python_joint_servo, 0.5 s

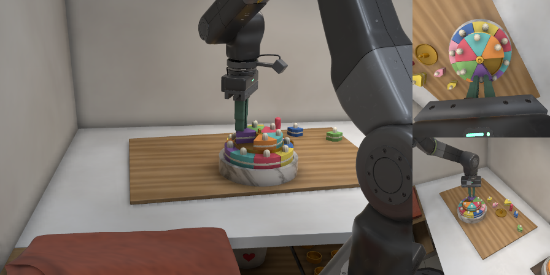R joints 25 42 81 0 57 139, 507 -285 117, 0 0 -100, -27 96 0, 11. Torso joints 445. Base. Camera -46 599 462, 56 -76 -34, -80 -59 0
arm.servo_j([0.444, 0.730, 1.415, 0.000, 0.995, 2.424])
arm.gripper.move(0.011)
torso.move(0.445)
base.move(0.000, 0.000, 0.000)

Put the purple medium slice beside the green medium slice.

arm.servo_j([0.442, 0.734, 1.416, 0.000, 0.993, 2.435])
arm.gripper.move(0.026)
